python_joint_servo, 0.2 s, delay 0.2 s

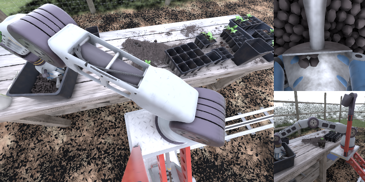R joints -53 68 48 -1 62 -50, 680 614 937, 3 1 -100, -24 97 0, 8, tips 19 -16 144, 18 8 141, -18 11 141, -18 -10 140. Torso joints 521. Base. Camera 207 176 1470, 42 -10 -90, -22 -97 0
arm.servo_j([-0.931, 1.192, 0.844, -0.018, 1.081, -0.873])
arm.gripper.move(0.008)
arm.move_thumb(0.019, -0.016, 0.144)
arm.move_index(0.018, 0.008, 0.141)
arm.move_middle(-0.018, 0.011, 0.141)
arm.move_ring(-0.018, -0.010, 0.140)
torso.move(0.521)
base.move(0.000, 0.000, 0.000)

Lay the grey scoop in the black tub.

arm.servo_j([-0.931, 1.192, 0.845, -0.018, 1.081, -0.873])
arm.gripper.move(0.000)
arm.move_thumb(0.019, 0.000, 0.138)
arm.move_index(0.018, -0.012, 0.132)
arm.move_middle(-0.018, -0.011, 0.132)
arm.move_ring(-0.018, 0.009, 0.133)
